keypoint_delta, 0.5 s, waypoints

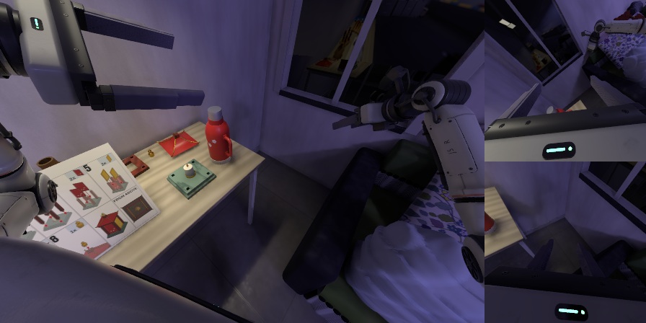R 372 323 504, -10 71 70, 99 0 13, 60. L -107 84 310, 75 29 60, 46 43 -78, 128. Base. Camera 585, 0 71 70, 100 0 0

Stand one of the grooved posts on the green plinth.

R498498500500500500500500500 L498500497501499501501498500 B523500556
